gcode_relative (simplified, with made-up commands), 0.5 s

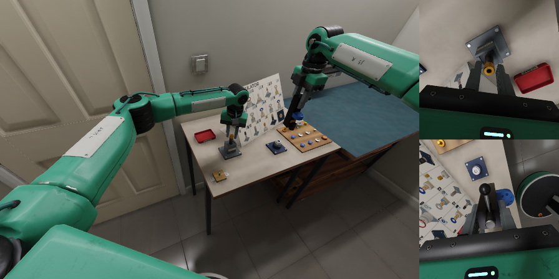R 755 -155 308, 0 0 -100, -87 -49 0, 32. L 716 77 120, 0 1 -100, 1 100 1, 26. Base. Camera 138 22 624, 70 20 -68, 27 -96 0

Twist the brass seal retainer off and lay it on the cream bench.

T1 G91 G1 X0.0 Y0.0 Z0.0 A0.0 B0.0 C0.0 S21.4
T2 G91 G1 X0.4 Y-0.3 Z0.1 A0.0 B0.4 C-31.9 S10.2
